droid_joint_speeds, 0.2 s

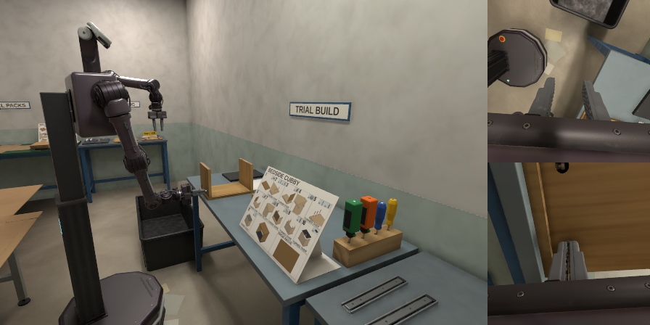R joints 12 1 -74 29 79 -5 -32, 504 -164 40, 97 -26 0, 1 1 100, 3. L joints 131 56 -128 112 -80 19 50, 446 290 367, 0 0 -100, 100 0 0, 36. Torso joints 879. Base. Camera -175 -1370 556, 62 75 -24, 77 -63 0

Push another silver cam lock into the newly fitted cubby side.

[0.00, 0.00, 0.00, 0.00, 0.00, 0.00, 0.00, 1.00, 0.00, 0.00, 0.00, 0.00, 0.00, 0.00, 0.00, 0.67, 0.000, 0.000, 0.000, 0.00]
